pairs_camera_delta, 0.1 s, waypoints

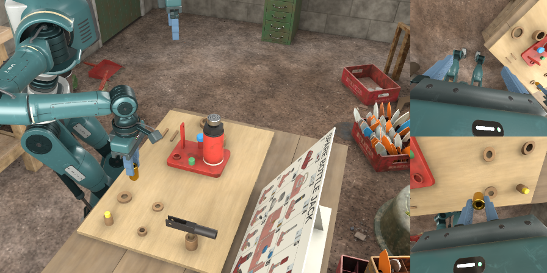R -193 81 1085, 0 79 61, -26 59 -76, 25. L -105 -357 1348, 0 79 61, 17 60 -78, 110. Base. Camera 828, 0 -79 -61

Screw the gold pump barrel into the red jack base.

R: position x=+67 y=-57 z=+53 rotation rx=-0.2 ry=-6.0 rz=-4.5 grip=-25 | L: position x=+0 y=+0 z=+0 | base forward=+0 left=+0 turn_left=+0.0
